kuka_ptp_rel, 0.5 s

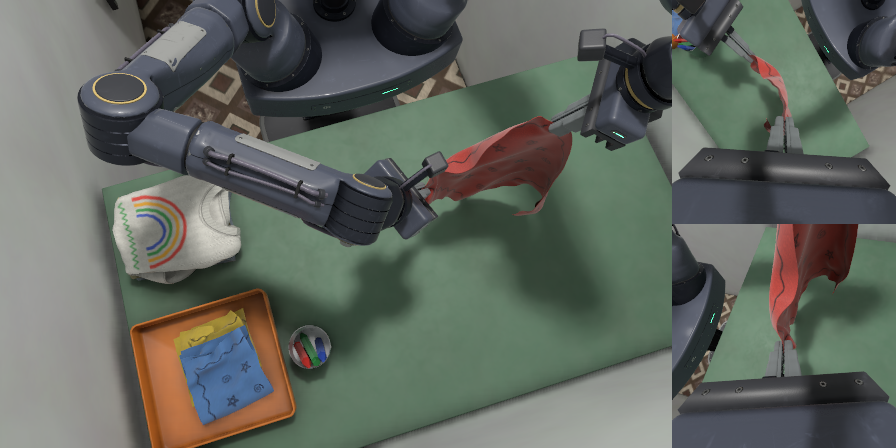R joints 23 52 65 88 -28 70 -64, 453 1 233, -21 56 -80, 94 34 -2, 2. L joints -31 25 -29 66 6 102 -122, 458 172 384, -17 -23 -96, -80 60 -1, 2. Torso joints 495. Base. Camera 653 -196 984, -24 7 -97, 29 96 0

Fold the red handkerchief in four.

R: PTP_REL {A1 -9.19, A2 -8.94, A3 -6.23, A4 -1.62, A5 -5.03, A6 7.41, A7 11.23}
R: GRIP(2.9)
L: PTP_REL {A1 3.75, A2 -2.55, A3 -1.47, A4 6.67, A5 6.43, A6 -5.25, A7 5.92}
L: GRIP(2.9)
